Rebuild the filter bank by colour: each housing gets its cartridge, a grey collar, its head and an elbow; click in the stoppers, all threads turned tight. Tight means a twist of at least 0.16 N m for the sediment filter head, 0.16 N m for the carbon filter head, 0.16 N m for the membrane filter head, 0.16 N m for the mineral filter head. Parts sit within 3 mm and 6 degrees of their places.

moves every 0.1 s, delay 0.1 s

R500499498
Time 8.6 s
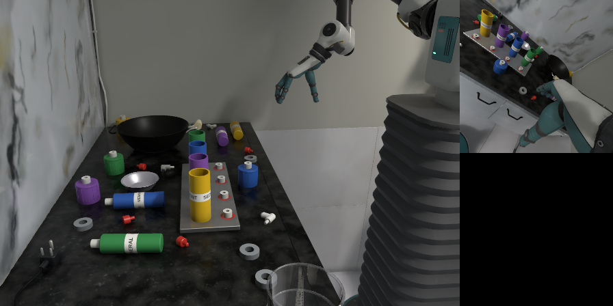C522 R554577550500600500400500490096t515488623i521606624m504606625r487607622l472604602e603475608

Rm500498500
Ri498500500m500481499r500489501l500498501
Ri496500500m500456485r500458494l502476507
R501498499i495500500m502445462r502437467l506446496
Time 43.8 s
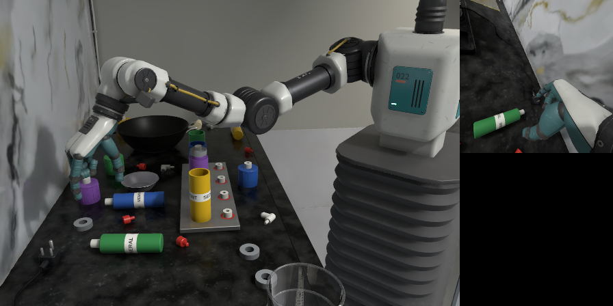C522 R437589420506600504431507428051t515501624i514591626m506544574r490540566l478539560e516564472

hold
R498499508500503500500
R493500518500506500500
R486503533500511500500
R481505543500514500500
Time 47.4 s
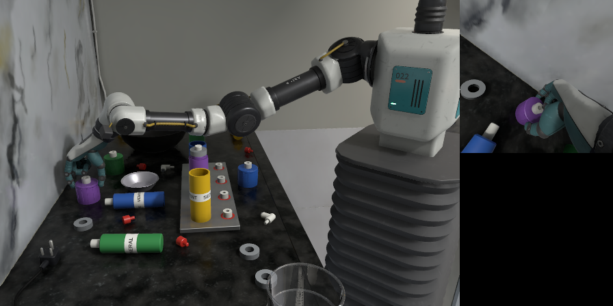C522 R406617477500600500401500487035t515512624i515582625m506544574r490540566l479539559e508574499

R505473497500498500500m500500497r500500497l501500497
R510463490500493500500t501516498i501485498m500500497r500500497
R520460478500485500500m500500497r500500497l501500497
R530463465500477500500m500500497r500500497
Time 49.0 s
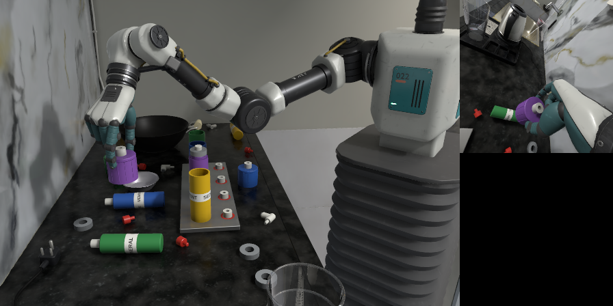C522 R450574422500600500483500401033t515514624i515581625m507545562r490542556l478541551e513565478

R526480470500480500500
R519486479500486500500
R512491488500492500500
R506495495
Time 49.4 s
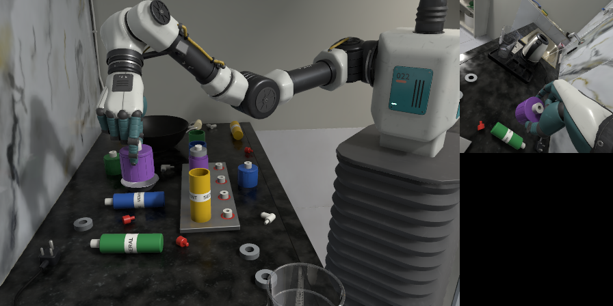C522 R461566409500600501513501401033t515514624i515581625m507545562r490543556l478542550e516553468

R503497499499499499500
hold
hold
hold
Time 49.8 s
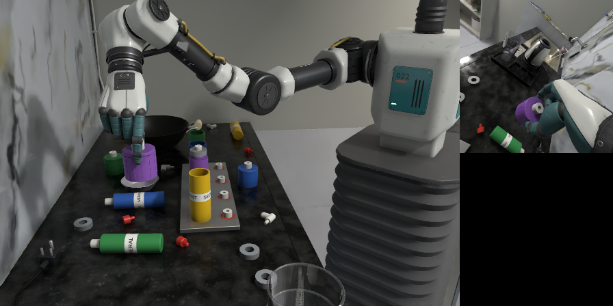C522 R462566408501600500516500401033t515514624i515581625m507545562r490543556l478542550e516551467

B499502497
B498508487
B496518472
R504497500500500501500 B493527458
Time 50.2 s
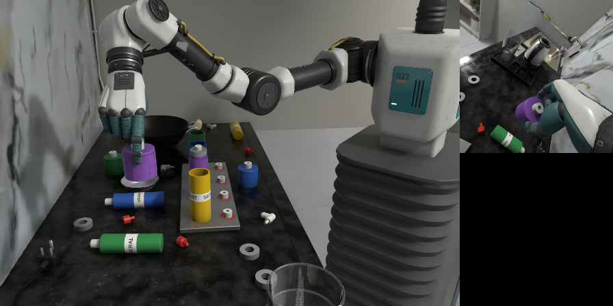C522 R461566410501600500515500401033t515514624i515581625m507545562r490543556l478542550e517551468

B491535446
B490542436
B490547429
B489549424
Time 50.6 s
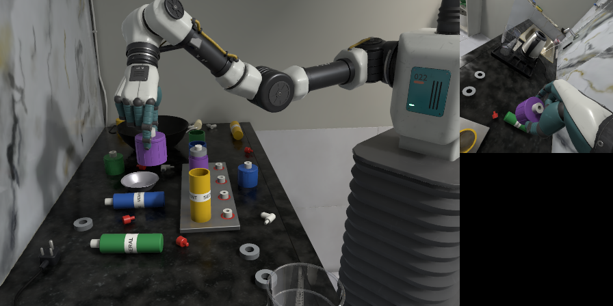C522 R464565428500600500500500400033t515514624i515581625m507545562r490543556l478542550e528552477

B490549424
B490547427
B491544433
B491539440
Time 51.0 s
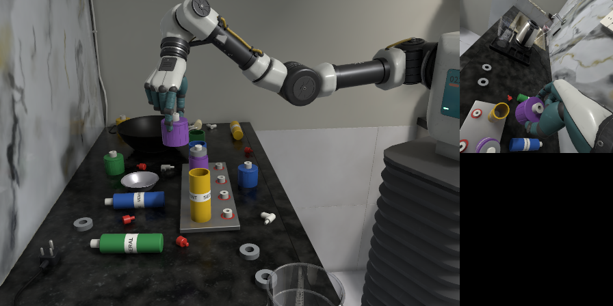C522 R473565454500600500478500402033t515514624i515581625m507545562r490543556l478542550e545551488

B492532451
B494523463
R501498501 B497514477
hold
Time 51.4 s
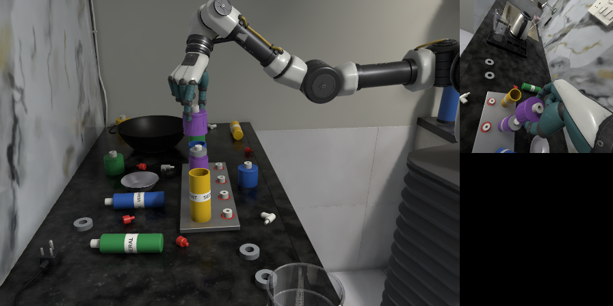C522 R481565470500600500464500407033t515514624i515581625m507545562r490543556l478542550e558551493

hold
hold
hold
hold
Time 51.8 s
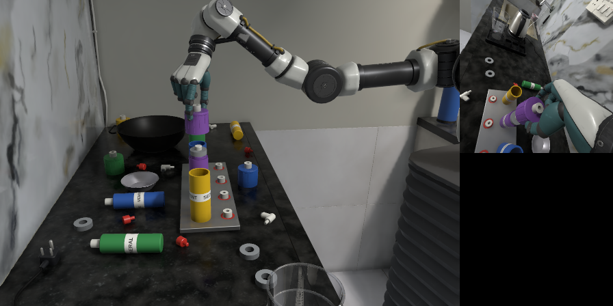C522 R481566473501600499462500407033t515514624i515581625m507545562r490543556l478542550e559551494

hold
hold
hold
hold
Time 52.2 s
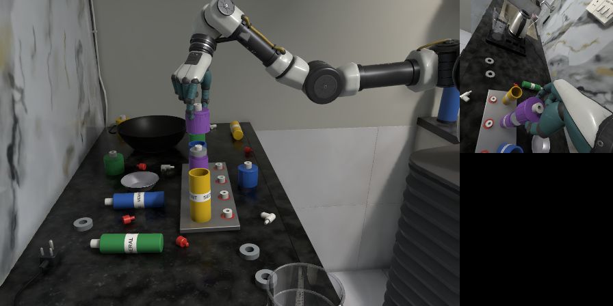C522 R482565472500600500462500407033t515514624i515581625m507545562r490543556l478542550e559552494

hold
hold
R502504501
R502511503500501500500
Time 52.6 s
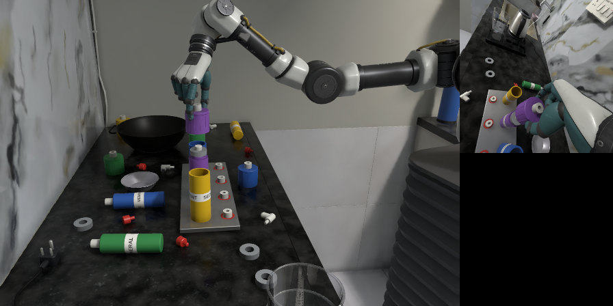C522 R482565472500600500462500407033t515514624i515581625m507545562r490543556l478542550e559551494

R501517504
R501516502
R502509500
hold
